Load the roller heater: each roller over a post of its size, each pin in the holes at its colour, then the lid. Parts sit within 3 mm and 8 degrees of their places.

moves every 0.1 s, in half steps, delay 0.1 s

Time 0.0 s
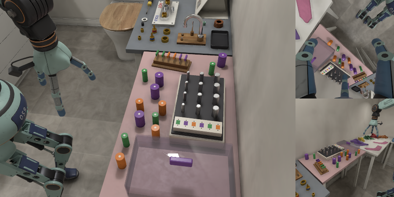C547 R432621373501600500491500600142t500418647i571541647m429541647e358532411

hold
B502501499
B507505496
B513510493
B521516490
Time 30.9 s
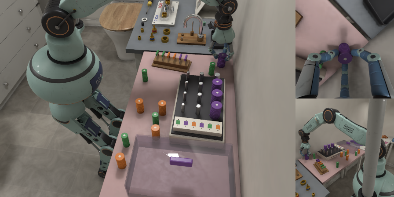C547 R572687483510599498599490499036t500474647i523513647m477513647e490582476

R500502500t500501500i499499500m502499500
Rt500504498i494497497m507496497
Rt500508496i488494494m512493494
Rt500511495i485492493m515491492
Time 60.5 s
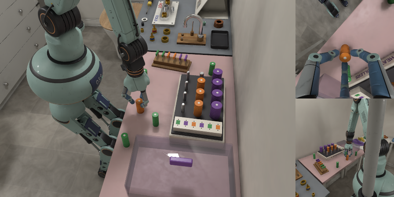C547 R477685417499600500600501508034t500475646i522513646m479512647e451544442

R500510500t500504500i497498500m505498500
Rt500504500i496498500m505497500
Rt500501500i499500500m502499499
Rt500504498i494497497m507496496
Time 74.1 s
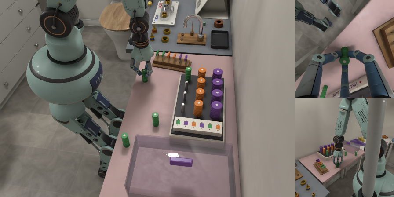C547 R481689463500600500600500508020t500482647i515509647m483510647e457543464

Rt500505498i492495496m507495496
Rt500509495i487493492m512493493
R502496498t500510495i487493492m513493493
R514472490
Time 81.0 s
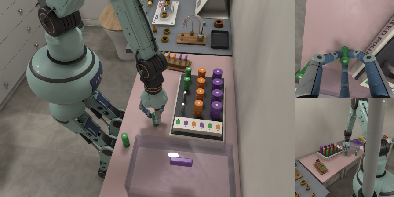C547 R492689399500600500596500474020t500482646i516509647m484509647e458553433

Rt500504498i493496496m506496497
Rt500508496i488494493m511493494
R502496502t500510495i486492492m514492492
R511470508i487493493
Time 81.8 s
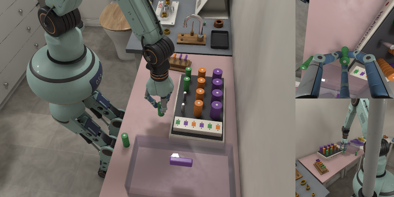C547 R500677405500600499596500474017t500484646i514508646m485508646e456549439

R574434545
R573434547
R568442544
R551460533
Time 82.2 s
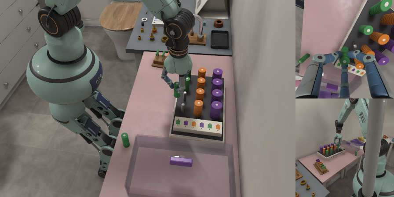C547 R514664414500600499596500473017t500484646i514508646m485508646e456546447

R530478517
R513490506
hold
hold
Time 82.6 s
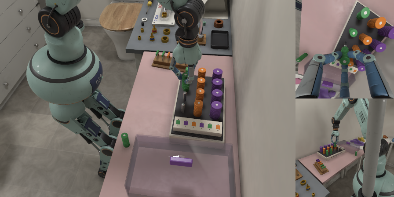C547 R522658418500600500596500474017t500484646i514508646m485508646e457546450

Ri488492494m513494494
hold
hold
hold
R502522500500500502500
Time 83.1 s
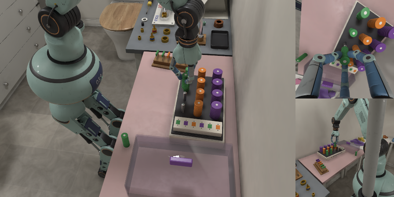C547 R522658418500600500596500474017t500484646i515508646m486509646e457546450

R504544501498500502500
R504544501498500502500
R500534500
R498542500
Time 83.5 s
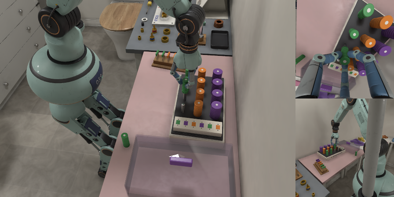C547 R522664418499600499596501474017t500484646i515508646m486509646e461549448

R500550500
R500548500
R500532500
R498516500
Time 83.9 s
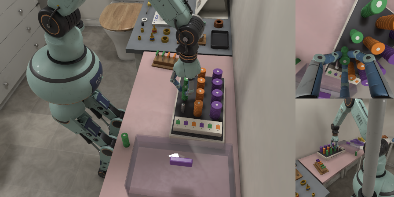C547 R522675418499600499596501473017t500484646i515508646m486509646e465553446

hold
R500502500
hold
Rt500507497i490495495m510495495
R500500500t500502499i497498499m503498499
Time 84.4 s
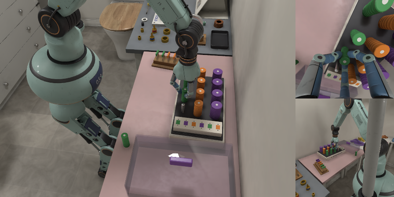C547 R522676418499600499596501473018t500483646i515508646m485509646e466554446

Rt500499500i501500500m499501500
R500500500t500497500i503501500m497502500
Rt500495500i504502500m496503500
Rt500492500i507504500m494504500
Rt500495500i505504500m495503500
Rm497501500
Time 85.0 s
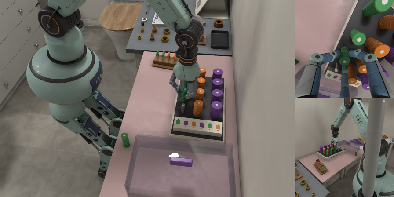C547 R522676418499600499596501473028t500477646i519510646m481511646e466554446

R500490500i501501500
R500460500
R493432495
R469426479
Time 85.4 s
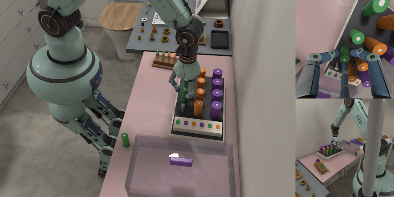C547 R522673418499600499596501473034t500475646i522513646m478513646e464552447

R445442462
R428478447502502500500
R417512439502504500500
R411526437500504500500
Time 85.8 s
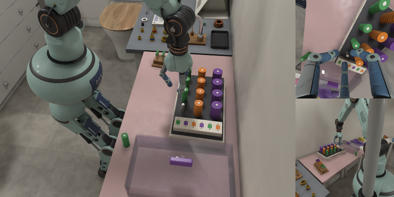C547 R511661411499600499596500473034t500475646i522513646m478512646e454544447

R413526439500504500500
R415526439500504502500
R411528437500506502500
R413528439
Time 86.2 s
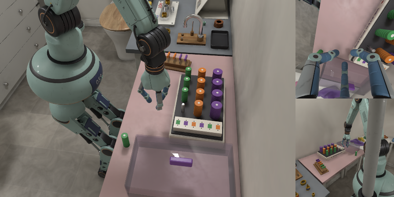C547 R492667397500600500595500470034t500475646i522513646m478512646e448543440

R413528439498504500500
R415528439500504500500
R422528446500504500500
R444528460
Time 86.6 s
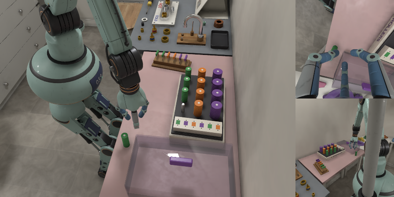C547 R473673383500600500594500467034t500475646i522513646m478512646e443545431

R467522476
R488512490
R496504497500502502500
hold
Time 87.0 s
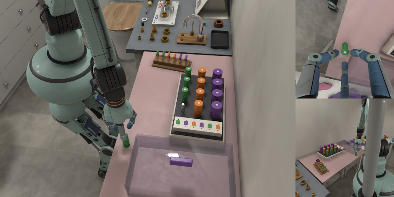C547 R464678377500600500594500466034t500475646i522513646m478512646e442547426

hold
hold
hold
hold
R502522500t500504500i496498500m504498500
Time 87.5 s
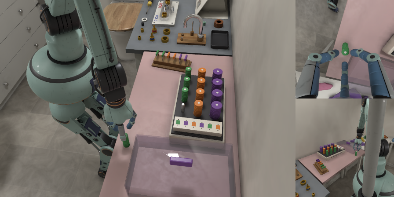C547 R464678377500600500594500465034t500475646i522513646m478512646e442547426

R502544500
R502550500i496498500m504498500
R500540500t500504500i496497500m504498500
R500524502i496497500m504498500
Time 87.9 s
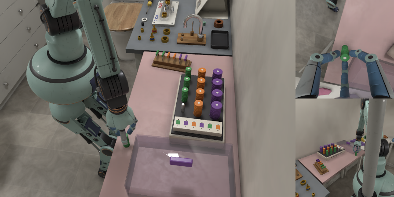C547 R465687377499600500594501465026t500479646i518511647m482510646e444551422

R500512502t500504500i496497500m504498500
Rt500504500i495498500m502499500
Rt500501499i497499498m503498498
Rt500505497i492496495m508495495
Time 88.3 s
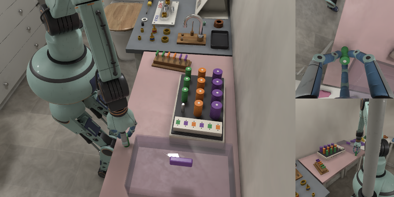C547 R464689377500600500594500465020t500482647i515509647m484510647e445553420

Rt500509495i487493492m514492492
R500494500i487493493
R502466500t500509496i488493494
R508436503
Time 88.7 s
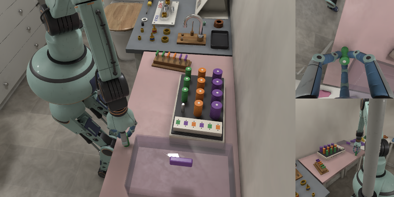C547 R464688377500600500594501465018t500483645i514508646m485508646e445553420

R534430518
R565438533
R586452541
R592464544500500500500
